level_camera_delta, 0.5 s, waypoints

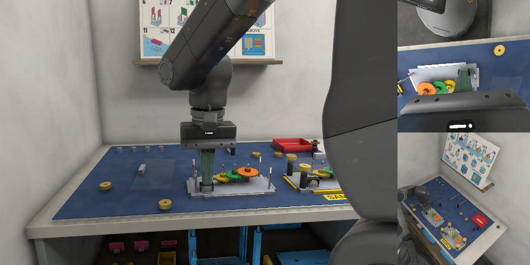R 17 228 489, 0 100 1, -100 0 -10, 0. Base. Camera 1074, 0 25 97, 100 0 0

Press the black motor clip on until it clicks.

R500505500499501500500 B500500500
